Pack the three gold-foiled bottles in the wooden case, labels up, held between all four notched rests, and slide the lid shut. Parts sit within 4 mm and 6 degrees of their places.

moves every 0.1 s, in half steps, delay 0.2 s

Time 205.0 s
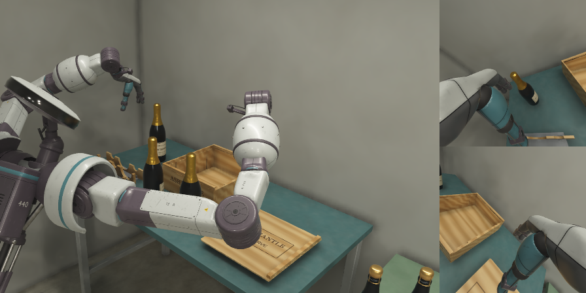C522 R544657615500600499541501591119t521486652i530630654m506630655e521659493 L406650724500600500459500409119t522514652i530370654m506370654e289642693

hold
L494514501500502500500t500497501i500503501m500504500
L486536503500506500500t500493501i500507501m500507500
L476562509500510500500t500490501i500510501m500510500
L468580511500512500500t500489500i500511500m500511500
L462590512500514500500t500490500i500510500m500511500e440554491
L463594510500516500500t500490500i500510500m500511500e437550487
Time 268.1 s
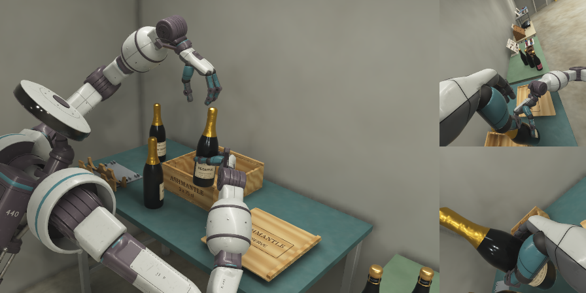C522 R498669626427509567567523570078t514506653i528604654m505606655e507726476 L489606603499600500406500534046t521475653i530409655m506409654e387612669

R520496597467516508500
R514498591466518509500
R506500586466518509500
R500500580466516509500
R495502577466514509500
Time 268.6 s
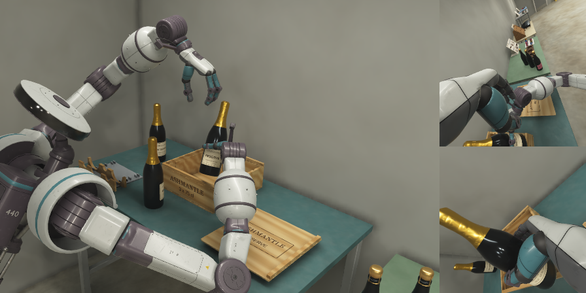C522 R505671652434522572572546551078t514507653i529605654m505607655e517716506 L489606603499600500406500534046t521475653i530409655m506409654e387612669

R492502573466516509500
R489504571464516508500
R487504570464514508500
R482506564466514509500e492438596
R479508557466514509500e491434584
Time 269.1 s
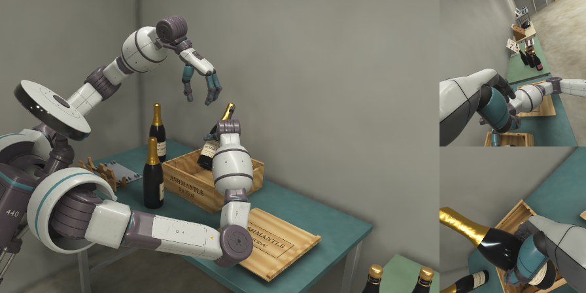C522 R505674672441538571572565525078t515508653i529606655m505608655e518704533 L489606603499600500406500534046t521475653i530409655m506409654e387612669

R472510549466514509500e487438579
R465510542466514509500
R456514534466514509500
R450514528466514509500
R444518522466514509500e475452562
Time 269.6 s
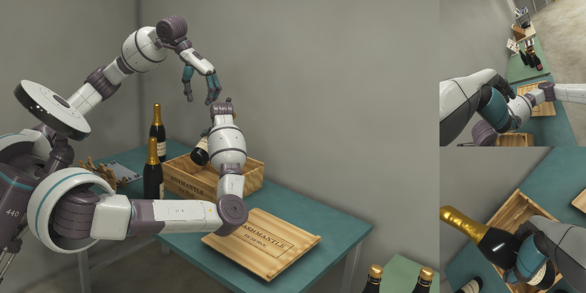C522 R499680686445553564566575495078t518509653i529607655m505608655e515690555 L489606603499600500406500534046t521475653i530409655m506409654e387612669

R442518518468514511500e483438546
R448516512470514510500e487436537
R453512508471510508500e484440537
R464508506477508507500e484452533
R474502505483506504500e487466520
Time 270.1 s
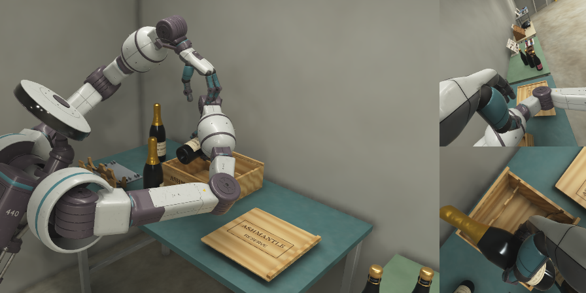C522 R485687693447565554556575465078t520509654i529608655m505608655e509678570 L488605603500600500406500534046t521475653i530409655m506409654e387612669

R486498500492504502500e493478512 L498498496
hold
hold
hold
R503490495499496502500
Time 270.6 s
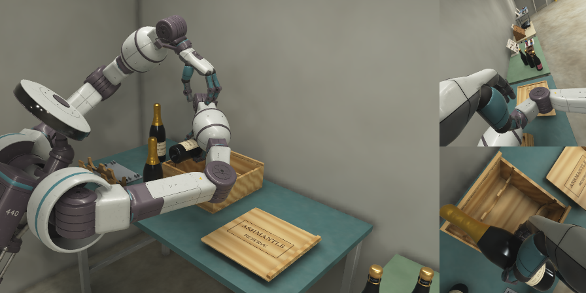C522 R479690694447570548551571453078t521509654i529608655m506608655e506671575 L488605603500600500406500534046t521475653i530409655m506409654e387612669

R504494493498494503500e505482496
R505506491496492502500e508476491
R504520490497494501500e508488491
R504534493
R503544495
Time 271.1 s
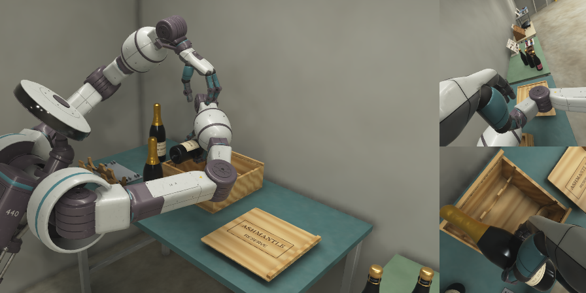C522 R480692693444570544552571453078t521509654i529608655m506608655e507669575 L488606603500600500406500534046t521475653i530409655m506409654e387612669

R502548497
R499546497
R498546496
R498542496
R499536497
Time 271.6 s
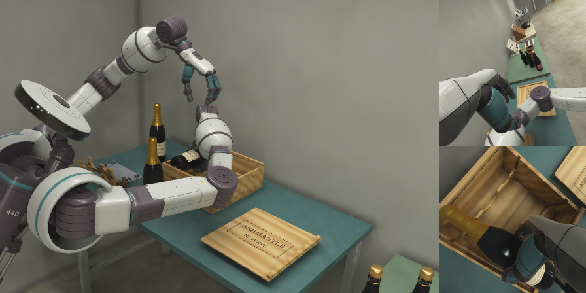C522 R480705693443570543553571453078t521509654i529608655m506608655e508676573 L489606603500600500406500534046t521475653i530409655m506409654e387612669

R499528497e503510492
R499520497
R499512497
R499502497
hold
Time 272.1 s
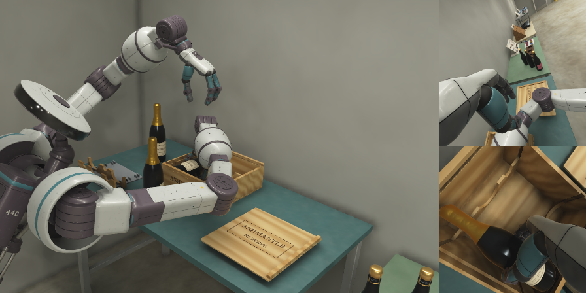C522 R480716693443570543553571454078t521509654i529608655m506608655e508681571 L489606603500600500406500534046t521475653i530409655m506409654e387612669

hold
hold
R499494497
R498500499500498500500
R498506499
R498506499
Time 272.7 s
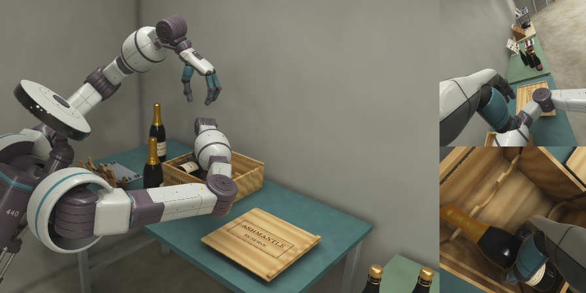C522 R479718693443570543553571454078t521509654i529608655m506608655e508682571 L488606603500600500406500534046t521475653i530409655m506409654e387612669

R499504497
R499500497
hold
hold
hold
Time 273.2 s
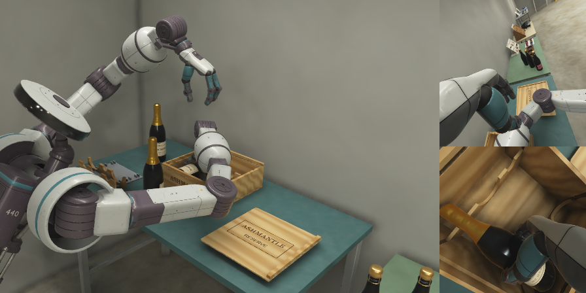C522 R479721693443570543553571454078t521509654i529608655m506608655e507684571 L488606603500600500406500534046t521475653i530409655m506409654e387612669

R498498499
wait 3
R500500500
hold
R498498499
hold
Rt501523498i500481499m500488498
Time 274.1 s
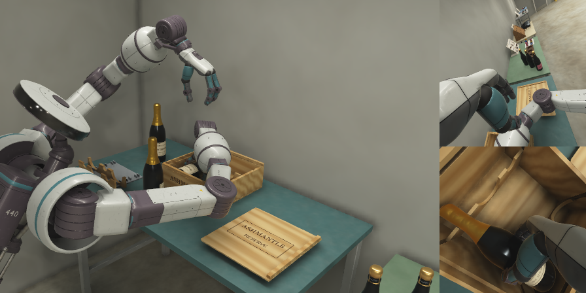C522 R479721693443570543553571454078t521509654i529607655m505608655e507684572 L488605603500600500406500534046t521475653i530409655m506409654e387612669

Rt500511500i500491500m500494499
Rt500500501i500501500m500500501
Rt500499500m500501500
Ri500501500
Rt500499499m500500499
Rt500498500i500501500m500501500
R505494496t500497500i500503500m500502500
R511484490m500502500
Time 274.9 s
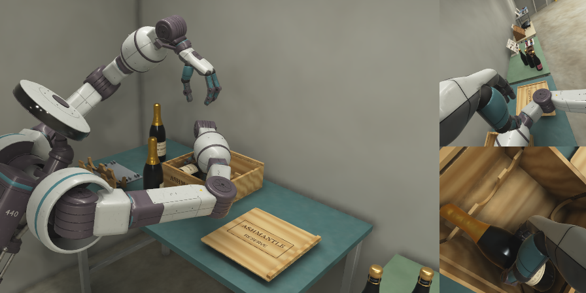C522 R479721693443570543553571454082t521507654i530610654m506610655e507684572 L488605603500600500406500534046t521475653i530409655m506409654e387612669

R518474486m500501500
R523470481t499500500
R525462483t500501500i500499500
R521450485t500500499
R512432491
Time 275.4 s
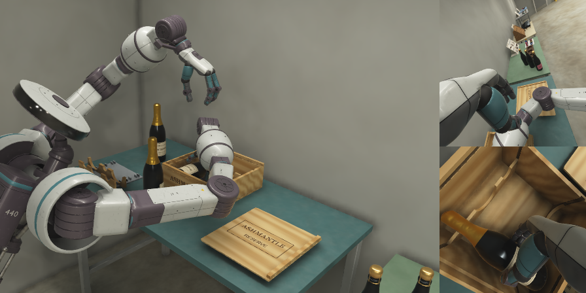C522 R483716690443570543553571454087t521504654i530612654m506612655e509682569 L488605603500600500406500534046t521475653i530409655m506409654e387612669

R505416496t500499500m500500499e502450508
R500406500e500436512
R500400500e500416507
R500410500e497426508
R500426500e497436505
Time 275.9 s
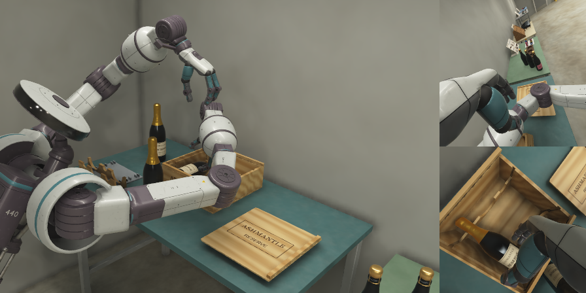C522 R485696689443570543553571454087t521504653i530612654m506612654e510672569 L488605603500600500406500534046t521475653i530409655m506409654e387612669

R499456502e497460501
hold
hold
R500502500
hold
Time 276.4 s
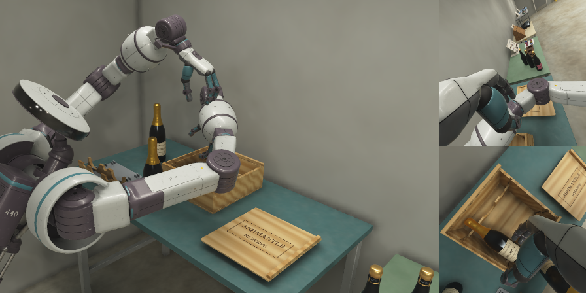C522 R485683689443570543553571454087t521504654i530612654m506612654e510658570 L488605603500600500406500534046t521475653i530409655m506409654e387612669

hold
hold
hold
R502502501
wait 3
R504496482 L482500517
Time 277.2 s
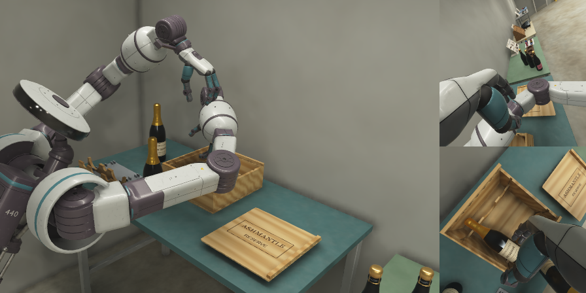C522 R485683689443570543553571454087t521504654i530612654m506612654e510659570 L488605603500600500406500534046t521475653i530409655m506409654e387612669

R512494462 L462500535
R519492443e532480440 L440500555
R522492434e535472428 L428500563
R525490426e535484425 L422498572
R523492425 L422498572
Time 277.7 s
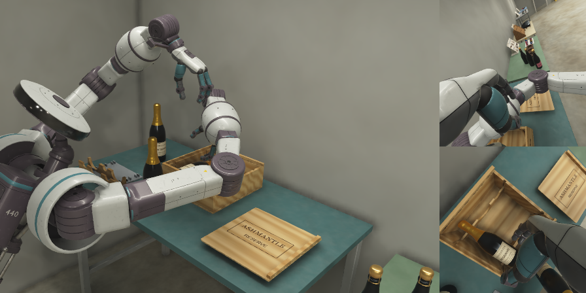C522 R488682680443570543553571454087t521504654i530612654m506612654e513658563 L480606611500600500406500534046t521475653i530409655m506409654e381614674

R525494426 L422500572e425522538
R526492427 L422500572e425520534
R525490426e523478425 L421500574e424522531
R525490426e520470423 L422500572e429522527
R525490426e517482423 L421498571e429522524
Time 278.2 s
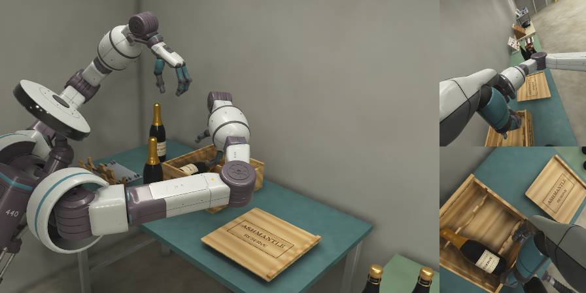C522 R494680661443570543553571454087t521504654i530612654m506612654e521657545 L459605629500600500406500534046t521475653i530409655m506409654e361621685

R525492426e515498430 L424498570e431522521
R525494426e513502430 L424500573e430524518
R525492426 L424500573e434526516
R525490426 L422500572502500501500e432522512
R524490428 L425500569e434518508
